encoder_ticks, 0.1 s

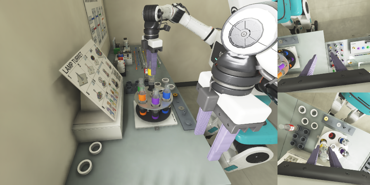R joints 121 18 -99 86 -61 94 -138, 448 -57 234, 0 -1 -100, -41 91 0, 37. L joints 136 79 -101 118 -65 115 -127, 313 368 246, 0 0 -100, -16 99 0, 60. Torso joints 291. Base. Camera 452 576 547, 9 -81 -58, -100 -7 -5
3420,2258,921,3023,1352,3116,473,37,3590,2943,902,3392,1309,3359,605,60,291,0,0,2048

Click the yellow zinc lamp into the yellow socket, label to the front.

3390,2272,908,3062,1325,3080,490,27,3590,2943,902,3392,1309,3359,605,60,291,0,0,2048
